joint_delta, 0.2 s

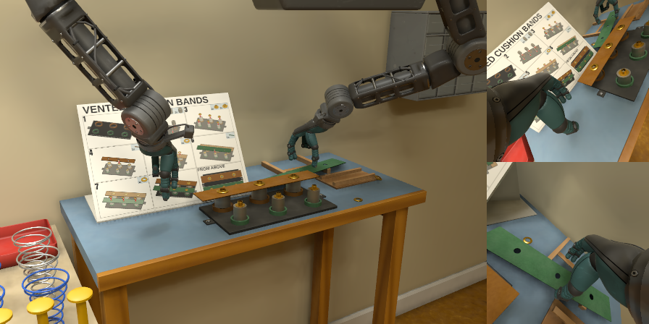R joints 6 44 -63 106 -9 -45 58, 350 -129 59, 3 0 -100, 93 36 2, 71, tips 15 4 125, 24 90 126, 6 90 125, -10 40 66. L joints -12 88 -81 125 -64 -42 121, 112 332 110, -1 -1 -100, -94 34 0, 51, tips 15 -14 125, 24 -80 125, 7 -80 125, -10 -40 66. Torso joints 634. Base. Camera -888 511 500, 89 -32 -31, -34 -94 0

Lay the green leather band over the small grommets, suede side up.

R497487500476489513503501t500500500i500500500m500500500r500500500 L500501500500500500500499t500501500i500500500m500500500r500500499 B500500500
